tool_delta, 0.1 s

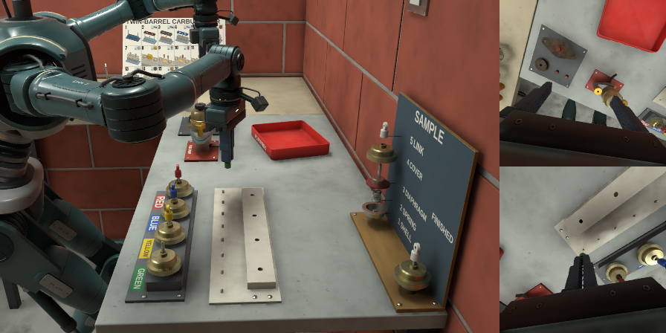R -48 403 957, 0 100 1, -35 1 -94, 4. L -119 299 1334, 0 100 0, 30 0 -96, 110. Base. Camera 504, 0 41 91, 100 0 0

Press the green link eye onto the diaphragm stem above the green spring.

R503541487500500518496 L500501500 B500500500
